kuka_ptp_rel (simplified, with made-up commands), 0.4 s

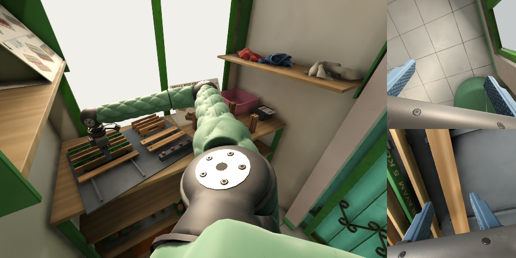R joints 73 75 -83 108 83 -82 -27, 680 -513 104, 0 0 -100, -87 50 0, 58. L joints -16 77 -3 137 58 -91 60, 457 466 51, 6 16 -98, 25 -96 -14, 110. Torso joints 703. Base. Head -72 34. Camera 85 -84 661, 26 -79 -56, -95 -31 0

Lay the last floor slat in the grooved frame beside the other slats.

R: PTP_REL {A1 -1.96, A2 -1.18, A3 -3.82, A4 -1.96, A5 -2.30, A6 5.36, A7 -0.02}
L: PTP_REL {A1 -0.21, A2 0.13, A3 0.27, A4 0.10, A5 0.12, A6 0.03, A7 0.06}
SET_torso({t1 -1.0})
